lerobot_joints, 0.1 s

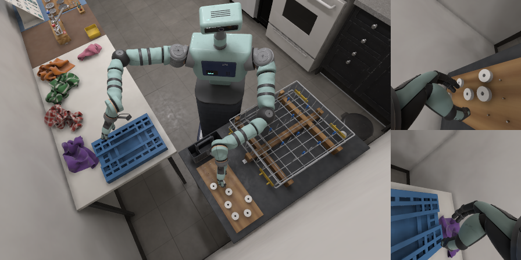R joints 86 93 -80 91 89 -81 62, 526 -535 1100, -12 -32 -94, 94 -34 0, 45, tips 13 10 105, 20 68 105, 6 68 105. L joints 77 24 -61 64 61 -94 75, 652 91 957, 2 31 -95, -100 5 -1, 45, tips 12 -11 104, 20 -68 105, 6 -68 105. Torso joints 278. Base. Camera 932 92 2101, -42 -15 -89, -16 98 -10
{"right_j1.pos": 85.6, "right_j2.pos": 93.2, "right_j3.pos": -79.6, "right_j4.pos": 91.5, "right_j5.pos": 88.9, "right_j6.pos": -81.1, "right_j7.pos": 61.5, "right_grip.pos": 56, "right_thumb_x.pos": 12.7, "right_thumb_y.pos": 10.0, "right_thumb_z.pos": 104.6, "right_index_x.pos": 20.4, "right_index_y.pos": 67.8, "right_index_z.pos": 105.2, "right_middle_x.pos": 5.7, "right_middle_y.pos": 67.8, "right_middle_z.pos": 105.3, "left_j1.pos": 77.0, "left_j2.pos": 24.2, "left_j3.pos": -61.0, "left_j4.pos": 64.0, "left_j5.pos": 61.4, "left_j6.pos": -93.9, "left_j7.pos": 75.0, "left_grip.pos": 56, "left_thumb_x.pos": 12.5, "left_thumb_y.pos": -10.9, "left_thumb_z.pos": 104.0, "left_index_x.pos": 20.1, "left_index_y.pos": -68.3, "left_index_z.pos": 105.2, "left_middle_x.pos": 5.6, "left_middle_y.pos": -68.3, "left_middle_z.pos": 104.9, "t1.pos": 277.9, "forward.pos": 0.0, "left.pos": 0.0, "turn_left.pos": 0.0}

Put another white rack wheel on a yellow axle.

{"right_j1.pos": 85.7, "right_j2.pos": 93.2, "right_j3.pos": -79.6, "right_j4.pos": 91.7, "right_j5.pos": 89.0, "right_j6.pos": -81.3, "right_j7.pos": 61.7, "right_grip.pos": 56, "right_thumb_x.pos": 13.4, "right_thumb_y.pos": 9.8, "right_thumb_z.pos": 104.4, "right_index_x.pos": 20.3, "right_index_y.pos": 67.9, "right_index_z.pos": 105.2, "right_middle_x.pos": 5.7, "right_middle_y.pos": 67.8, "right_middle_z.pos": 105.2, "left_j1.pos": 76.6, "left_j2.pos": 20.0, "left_j3.pos": -63.4, "left_j4.pos": 57.9, "left_j5.pos": 57.3, "left_j6.pos": -88.8, "left_j7.pos": 71.8, "left_grip.pos": 56, "left_thumb_x.pos": 12.4, "left_thumb_y.pos": -10.4, "left_thumb_z.pos": 104.1, "left_index_x.pos": 20.0, "left_index_y.pos": -68.8, "left_index_z.pos": 105.3, "left_middle_x.pos": 5.6, "left_middle_y.pos": -68.3, "left_middle_z.pos": 104.9, "t1.pos": 277.9, "forward.pos": 0.0, "left.pos": 0.0, "turn_left.pos": 0.0}
